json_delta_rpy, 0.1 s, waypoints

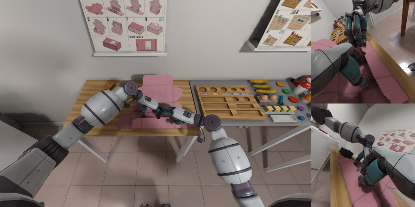R 528 -65 72, 31 59 -74, 34 66 67, 34, tips 22 33 153, 30 88 154, 6 88 155. L 573 27 24, -9 -2 -100, 0 100 -2, 70, tips 22 -13 153, 30 -103 155, 6 -103 154. Base. Head 0 52. Camera 130 0 719, 62 0 -79, 0 -100 0

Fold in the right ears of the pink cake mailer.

{"right": {"position": {"x": -2.6, "y": 0.0, "z": 0.6}, "rotation": {"roll": -0.5, "pitch": 0.2, "yaw": -1.8}, "grip": 0.34, "thumb": {"thumb_x": -5.1, "thumb_y": -6.5, "thumb_z": 0.3}, "index": {"index_x": 0.0, "index_y": 0.7, "index_z": 0.7}, "middle": {"middle_x": 0.0, "middle_y": -0.9, "middle_z": -0.7}}, "left": {"position": {"x": -1.8, "y": 1.5, "z": -13.8}, "rotation": {"roll": -0.5, "pitch": 1.0, "yaw": -0.2}, "thumb": {"thumb_x": -1.6, "thumb_y": -0.7, "thumb_z": 0.3}, "index": {"index_x": -0.1, "index_y": 0.3, "index_z": 0.0}, "middle": {"middle_x": 0.7, "middle_y": -1.1, "middle_z": 1.3}}, "base": {"forward": 0.0, "left": -0.4, "turn_left": 0.0}, "head": {"pan": -0.1, "tilt": 0.0}}
